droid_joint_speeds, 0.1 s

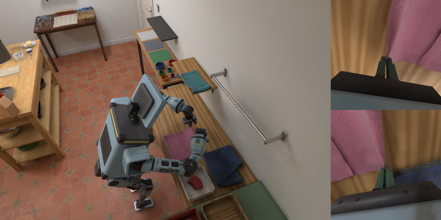R joints 104 26 -81 83 71 -86 -34, 596 -134 840, 14 1 -99, 99 0 14, 3. L joints 106 21 -84 79 73 -85 -32, 598 104 839, 12 0 -99, -99 0 -12, 6. Torso joints 390. Base. Camera 50 -979 2349, 20 65 -73, 94 -33 -4

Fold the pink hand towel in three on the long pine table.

[0.16, 0.23, -0.18, 0.55, -0.07, 0.11, 0.37, 1.00, 0.19, 0.21, -0.19, 0.53, -0.01, 0.10, 0.36, 0.93, 0.000, 0.000, 0.000, 0.00]
